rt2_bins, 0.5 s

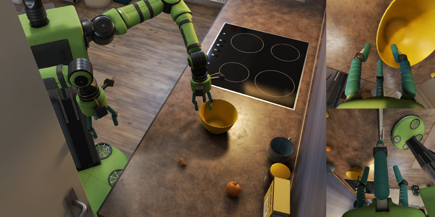R 442 107 282, 5 11 -99, -24 -96 -11, 77. L 318 555 78, 21 11 -97, 85 47 24, 54. Camera 1130 57 1095, -63 24 -74, 36 93 0

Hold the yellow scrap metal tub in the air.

0 128 128 128 128 128 128 63 129 129 122 128 128 128 120
